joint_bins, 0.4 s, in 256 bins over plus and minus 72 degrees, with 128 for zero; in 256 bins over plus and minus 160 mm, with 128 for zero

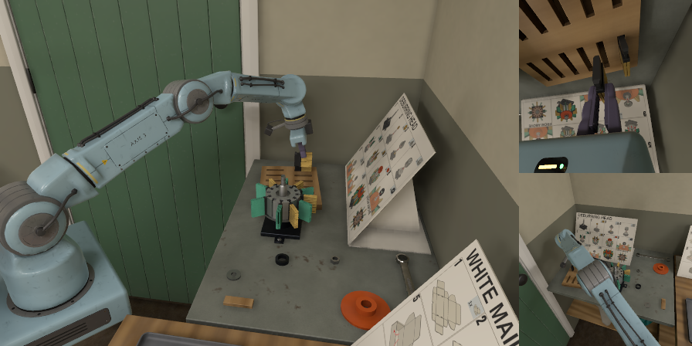R joints -10 65 -14 39 -19 78 24, 799 41 101, 18 -16 -97, 67 74 1, 9. Torso joints 481. Camera 63 -749 606, 52 71 -47, 81 -59 -1

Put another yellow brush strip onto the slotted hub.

119 109 116 162 133 122 168 0 128
